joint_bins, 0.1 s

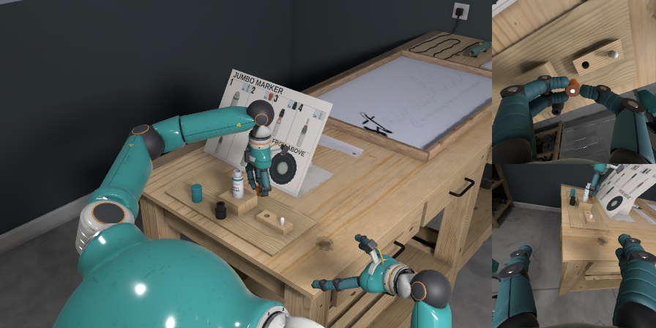R joints 37 39 19 134 96 -84 53, 404 -138 136, 27 89 -38, 95 -18 24, 126, tips 0 -75 146, 12 74 147, -12 74 147. L joints 106 61 -62 84 -87 101 -76, 573 206 98, 0 0 -100, -55 -83 0, 14, tips 0 16 129, 12 -15 131, -12 -14 130. Torso joints 403. Camera -430 -521 914, 68 53 -51, 61 -79 0

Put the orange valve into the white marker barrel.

128 128 128 128 128 128 128 255 128 128 128 128 128 128 128 128 128 132 133 129 122 129 134 118 0 128 128 128 128 128 128 128 128 128 128
